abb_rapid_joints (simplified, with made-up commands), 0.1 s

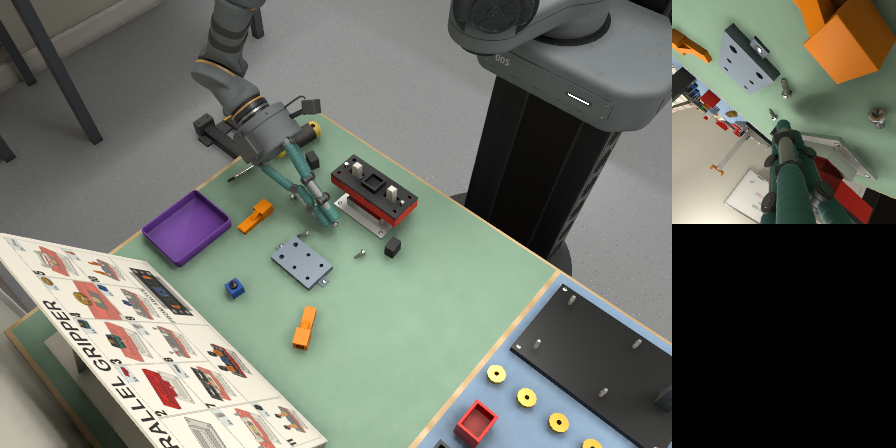R joints 13 41 76 82 7 89 -103, 462 -115 36, 4 84 -54, -1 -54 -84, 6. Torso joints 748. Base. Camera 840 297 809, -40 -42 -82, -69 72 -3
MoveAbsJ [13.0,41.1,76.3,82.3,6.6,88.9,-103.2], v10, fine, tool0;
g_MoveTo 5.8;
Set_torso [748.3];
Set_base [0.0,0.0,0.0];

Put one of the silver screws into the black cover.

MoveAbsJ [13.3,40.7,77.7,81.0,6.9,88.6,-103.1], v60, fine, tool0;
g_MoveTo 0.0;
Set_base [0.0,-0.1,0.0];
